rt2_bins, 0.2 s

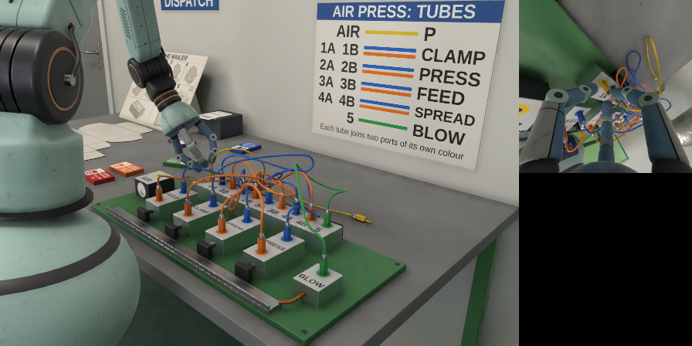R 418 70 75, 4 -57 -82, 9 -81 58, 22, tips 0 -21 147, 11 13 145, -15 12 146. Base. Camera -350 -575 406, 79 51 -34, 54 -84 0

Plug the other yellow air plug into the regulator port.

0 128 136 146 128 129 129 210 128 128 128 131 127 128 127 127 128 128 128 128
